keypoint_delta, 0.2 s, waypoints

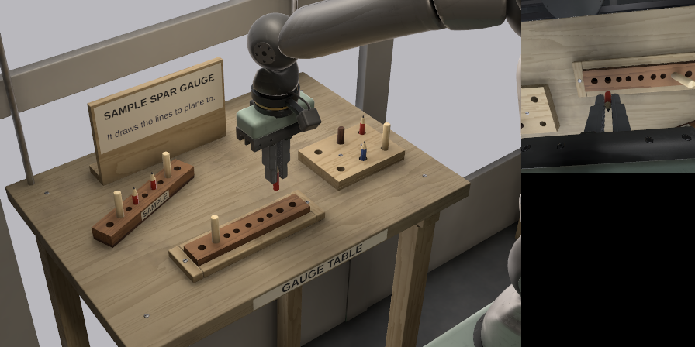R 15 756 988, 0 100 0, -81 0 -59, 9. Camera 850, -1 61 79, 100 1 0

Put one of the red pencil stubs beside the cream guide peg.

R462507465492500494506499504
